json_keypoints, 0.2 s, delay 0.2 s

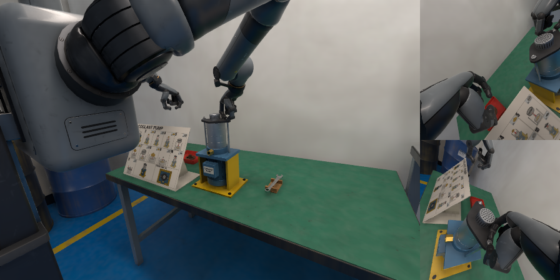R 582 -47 308, 0 -1 -100, 57 82 -1, 1, tips 17 32 107, 25 57 108, 6 44 73, -13 40 65. L 551 255 351, 1 0 -100, -97 26 -1, 6, tips 18 -31 108, 25 -62 109, 6 -43 74, -13 -40 67. Base. Camera -94 -499 456, 74 61 -27, 62 -78 -8
{"right": {"points": [582.2, -45.8, 428.3, 576.2, -55.7, 308.4, 588.4, -38.3, 308.3], "thumb": [17.0, 32.4, 107.4], "index": [24.9, 56.8, 107.8], "middle": [5.6, 43.6, 73.2], "ring": [-13.1, 40.1, 64.9]}, "left": {"points": [550.3, 254.4, 471.1, 538.8, 258.0, 351.0, 563.5, 251.5, 351.2], "thumb": [17.6, -30.7, 107.9], "index": [25.3, -62.2, 108.6], "middle": [5.6, -43.4, 74.3], "ring": [-13.1, -40.2, 66.6]}, "base": [0.0, 0.0, 0.000]}

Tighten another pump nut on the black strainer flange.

{"right": {"points": [582.7, -46.3, 429.0, 577.5, -55.5, 309.0, 587.7, -38.3, 309.0], "thumb": [18.0, 41.1, 104.6], "index": [23.9, 51.8, 105.8], "middle": [5.6, 43.6, 68.7], "ring": [-13.2, 40.1, 60.4]}, "left": {"points": [551.0, 253.6, 470.8, 539.4, 257.3, 350.8, 564.1, 250.7, 350.9], "thumb": [17.6, -30.2, 108.0], "index": [25.3, -62.3, 108.6], "middle": [5.6, -43.4, 74.5], "ring": [-13.2, -40.2, 66.7]}}
